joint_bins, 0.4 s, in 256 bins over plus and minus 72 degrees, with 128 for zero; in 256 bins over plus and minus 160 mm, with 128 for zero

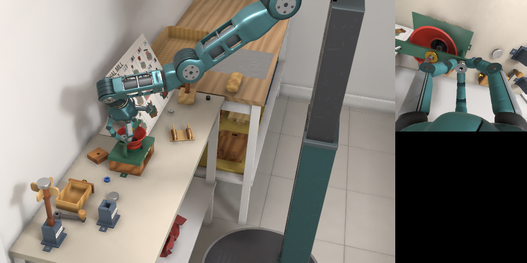R joints -25 46 36 -34 -108 -53, 540 146 161, 1 -4 -100, 24 97 -3, 19, tips 0 -18 152, 16 9 151, -15 9 151. Torso joints 837. Base. Camera -30 1494 1229, 18 -79 -58, -97 -25 4

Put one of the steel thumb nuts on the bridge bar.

128 127 129 128 127 128 48 128 113 134 145 138 136 112 137 136 128 128 128 128
